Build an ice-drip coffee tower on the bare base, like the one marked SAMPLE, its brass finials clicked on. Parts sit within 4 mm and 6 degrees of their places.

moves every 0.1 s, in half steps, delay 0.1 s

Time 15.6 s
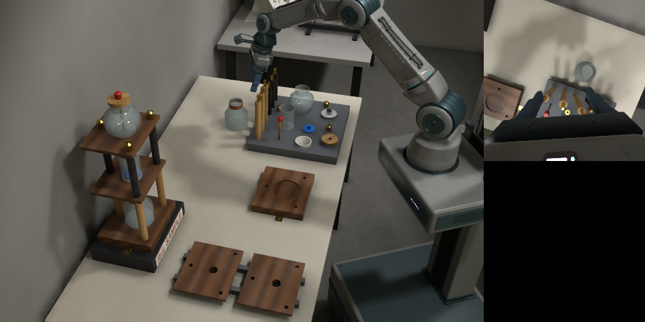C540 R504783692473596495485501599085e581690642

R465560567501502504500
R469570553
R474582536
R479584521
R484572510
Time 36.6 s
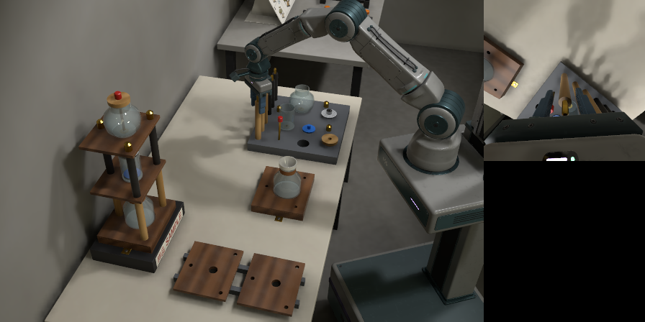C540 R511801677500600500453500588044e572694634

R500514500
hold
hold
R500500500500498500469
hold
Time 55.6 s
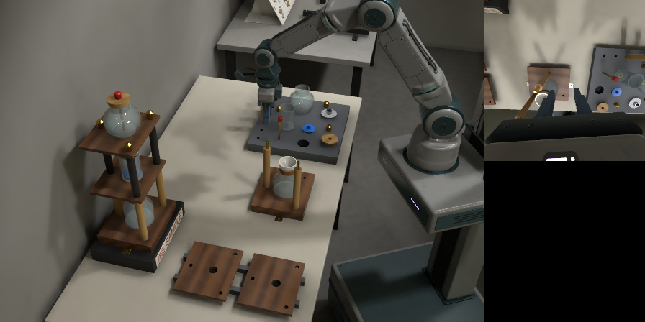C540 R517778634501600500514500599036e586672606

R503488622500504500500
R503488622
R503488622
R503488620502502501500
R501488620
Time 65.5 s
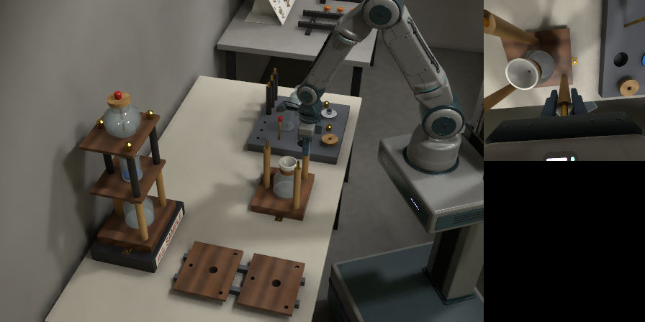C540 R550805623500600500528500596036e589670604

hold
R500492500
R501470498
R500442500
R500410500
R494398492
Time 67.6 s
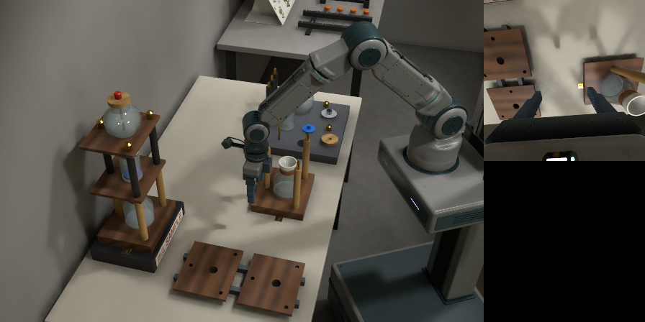C540 R506800569501600500528500596091e573685576

R427536411
R428534413499498502500
R431538416
R439546425
R450560439
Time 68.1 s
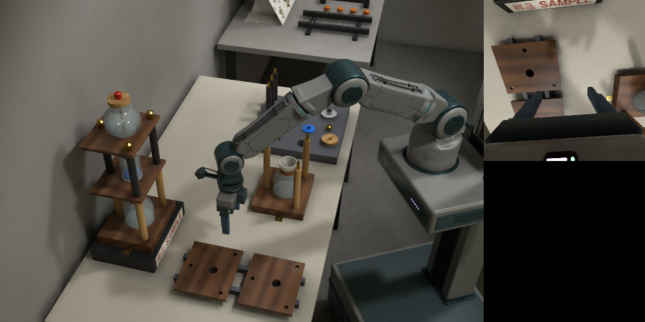C540 R488809547500600500527500596091e562706565

R465574458
R477580474
R489566488
R497544497
R500520500
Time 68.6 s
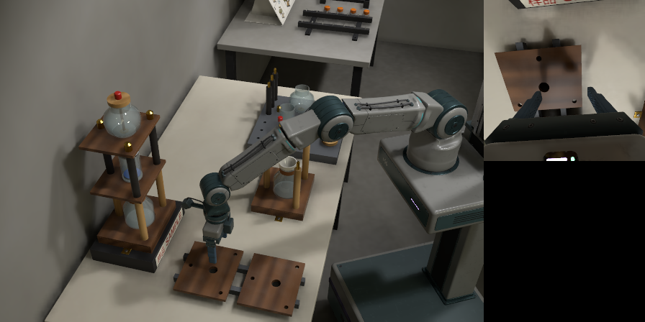C540 R480826537500600500527500596091e555727560

R499510502
hold
hold
hold
hold
hold
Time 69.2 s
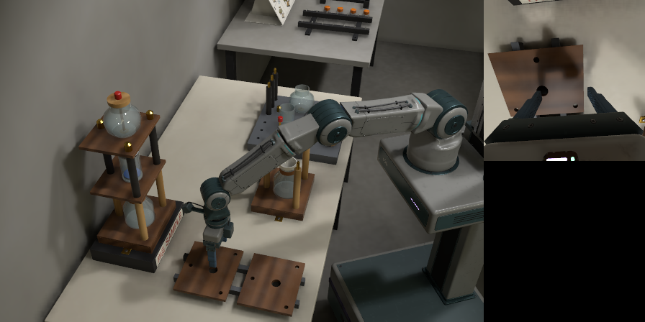C540 R480829537500600500527500596091e554729560

R501514502
R501528504
R501536504
R499534502
R500528500
R500520500
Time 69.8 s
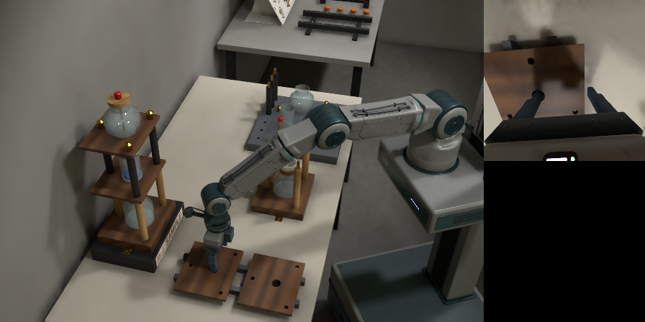C540 R480835538500600500527500596091e553733560

R500510500
hold
R500500500
R500500500500500500480
hold
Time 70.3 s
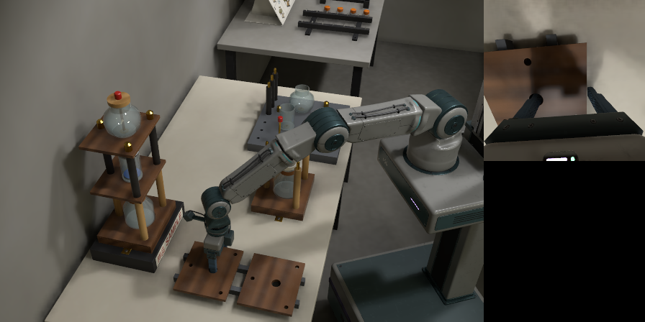C540 R480838538500600500527500596091e553735560

hold
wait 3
R501476502500500500490
R503452505
R513422519
R526412537
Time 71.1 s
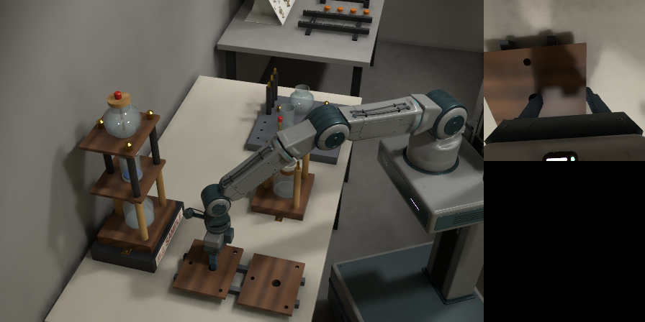C540 R480834538500600500527500596078e554732560

R539410558
R546420568
R551426574
R551426574
R553426575
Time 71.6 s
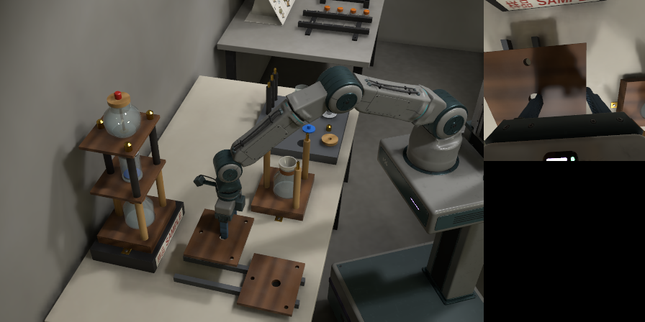C540 R489814552499600500527500596078e561705567

R553426575501502498500
R552430576
R552432576
R555438581
R556440584
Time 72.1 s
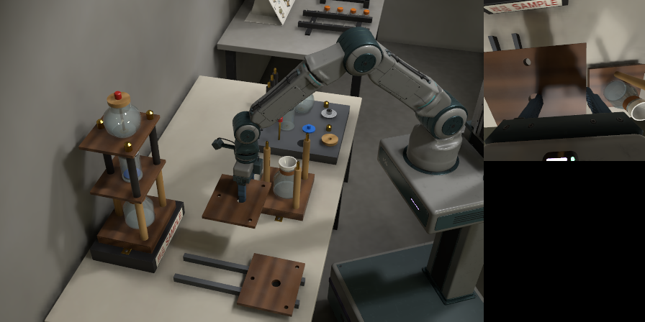C540 R502796570500600500528500596078e573685577

R557448586
R559452587
R561460588
R563464588
R564468591
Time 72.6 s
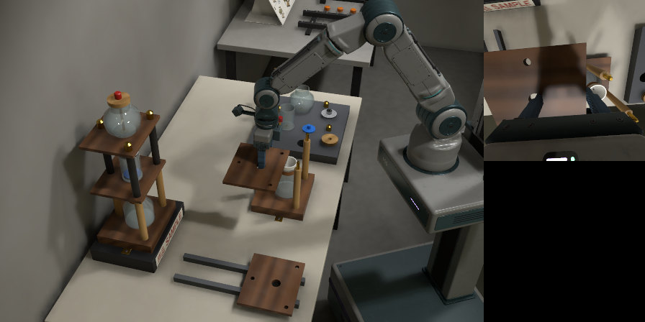C540 R517784591500600500528500596078e587671588

R564472593
R564474593501500498500
R561480590
R549508573
R536536553
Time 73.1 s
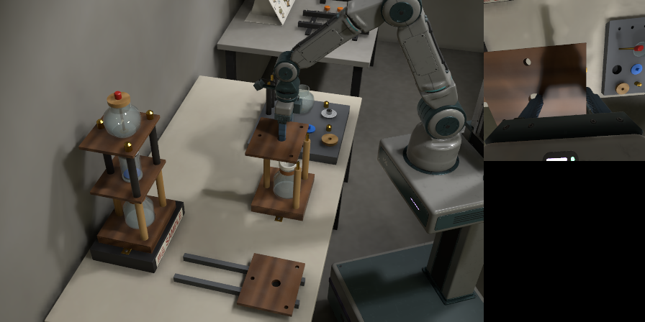C540 R532777614501600500527500596078e599664597

R519548527
R505538510
R500522500
R501510498
R500502500
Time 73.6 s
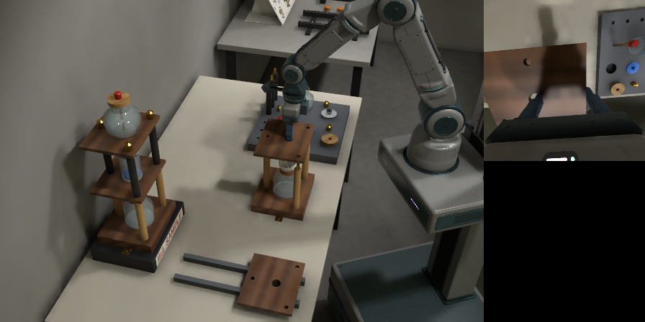C540 R537786621501600500528499596078e596665600

hold
hold
hold
hold
R500500500
R500506500498500501500
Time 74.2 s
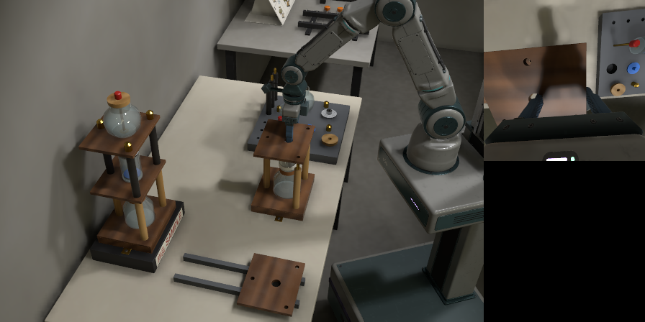C540 R537786621501600500528500596078e596665600

R500508500
R502510501499500502500
R500510500
R500510500
R500510500
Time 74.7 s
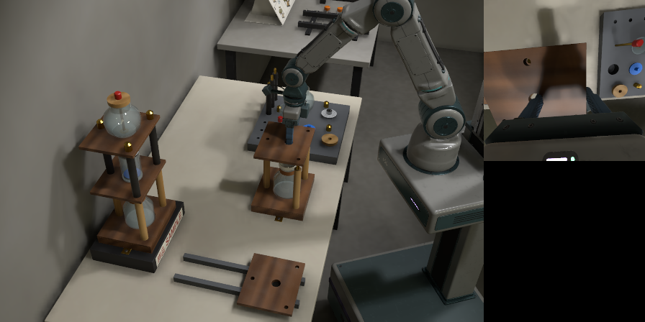C540 R537789621500600500528500596078e595666601

R500510500
R500510500
R500510500
R500510500
R500510500
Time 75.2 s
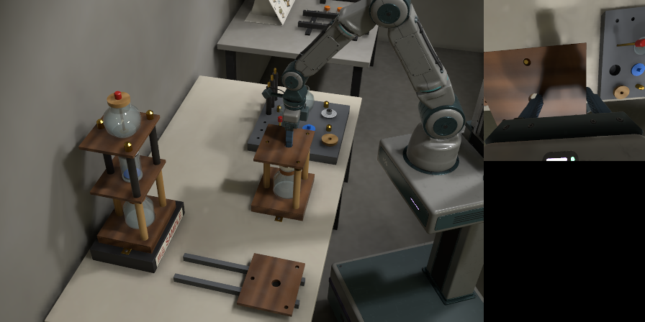C540 R537791621500600500528500596078e593667601

R500510500
R500510500
R501510498
R501510498
R500510500
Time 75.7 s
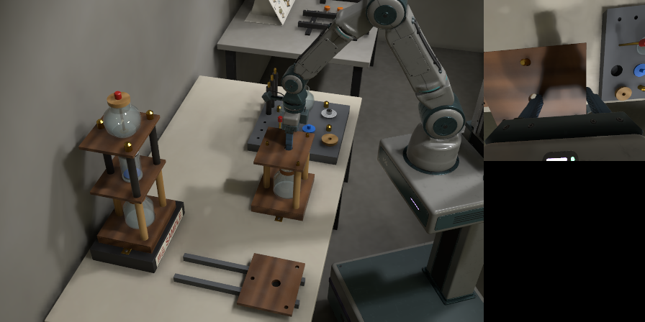C540 R537794621500600500528500596078e591668602

R500508500
R500506500
hold
hold
R500500500
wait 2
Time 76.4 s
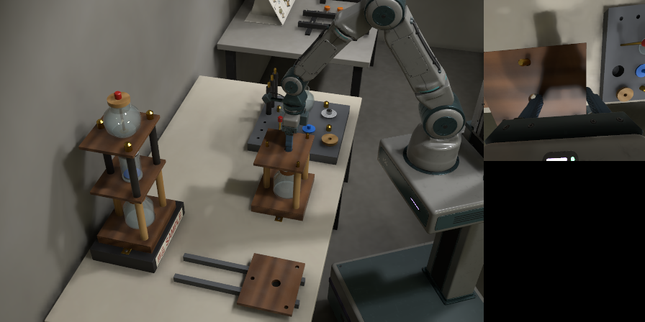C540 R537795621500600500528501596078e590669602

hold
R500500500500500500511
hold
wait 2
R500492500
R502476501
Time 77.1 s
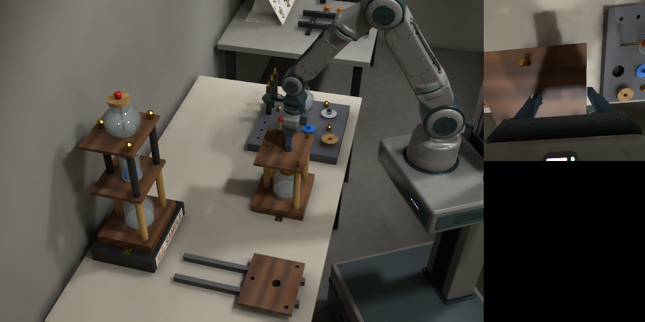C540 R537795621500600500528501596089e590669602

R500458513
R502448540
R501454571500498500500
R502476597
R501500607501498498491
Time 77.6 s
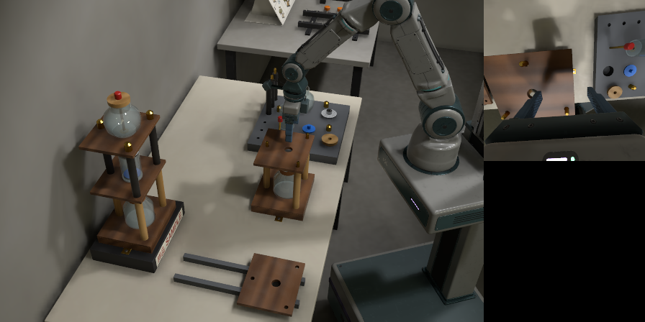C540 R537786628499600500527501596089e596666604

R502510609
R502510609500498500500
R504508610502498501500
R502510611502498501500
R502510609
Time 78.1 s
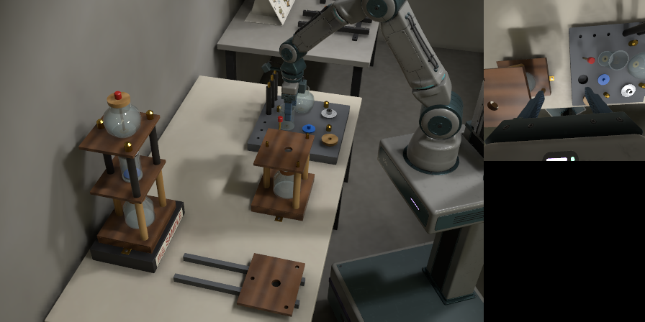C540 R538787655500600499526501597080e591670616

R502510609500498500500
R502510609
R501518605502498501500
R502532590
R501548571
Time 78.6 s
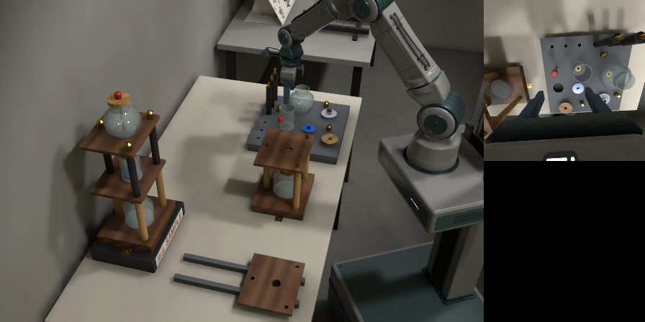C540 R538790682500600500524500597080e586679631

R500564548
R501570530
R500558513
R501536504
R498516499
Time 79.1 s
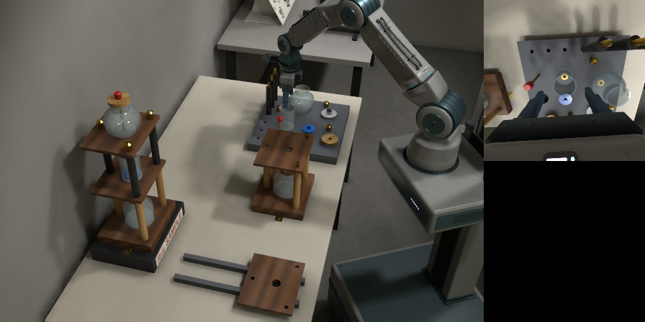C540 R538805694500600500524500597080e581690641

hold
hold
R501500498
hold
hold
R500500500
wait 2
R499520502
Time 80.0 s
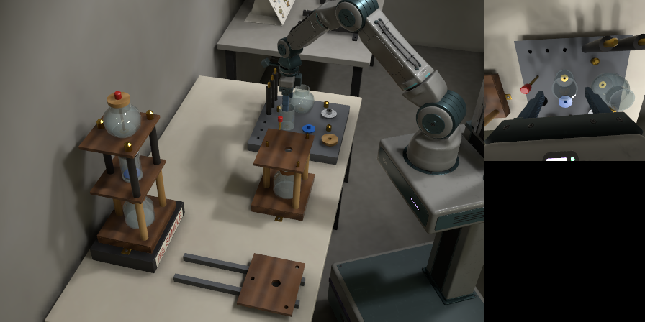C540 R538807694500600500524500597080e581691642

R499538502
R499550502
R498544501
R500534500
R500526500
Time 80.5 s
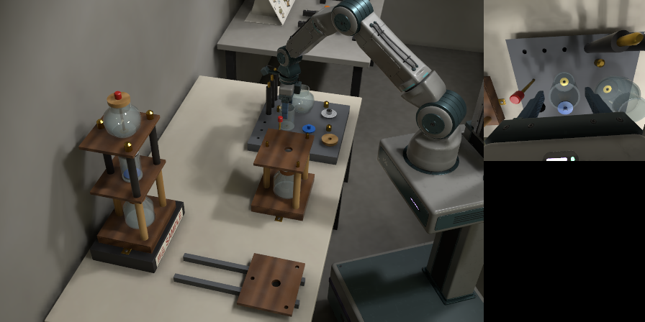C540 R538816694500600500524500597080e578695644

hold
R500504500
hold
R500500500500500500470
hold
hold
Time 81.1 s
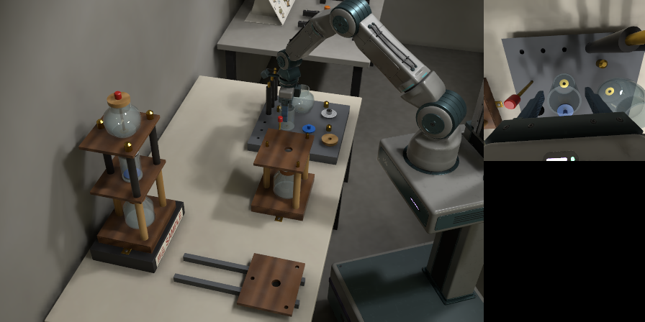C540 R538818694500600500524500597080e577697645

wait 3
R500500500500500500490
hold
hold
R500478500
R501452498
R500418494
R500398485
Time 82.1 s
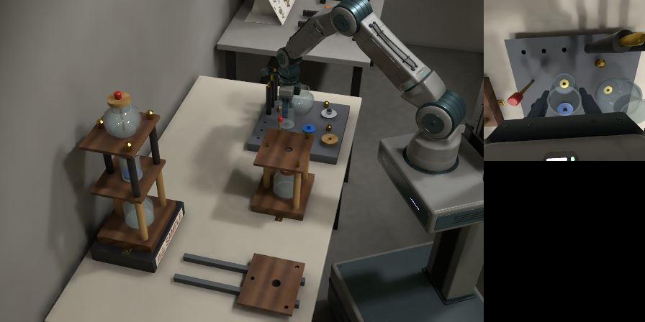C540 R538815694500600500524500597057e578695644

R497392470
R498400451
R496414430499498498500
R495428413
R494444402500496500500
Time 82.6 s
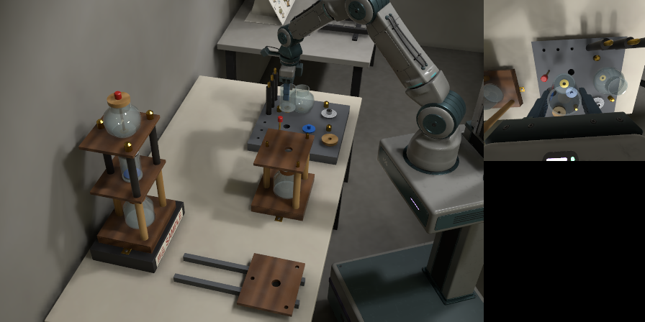C540 R537790685500600500524500597057e586680632

R494454396500494500500
R495458394498494499500
R493458393498494499500
R495458394498494499500
R495458394
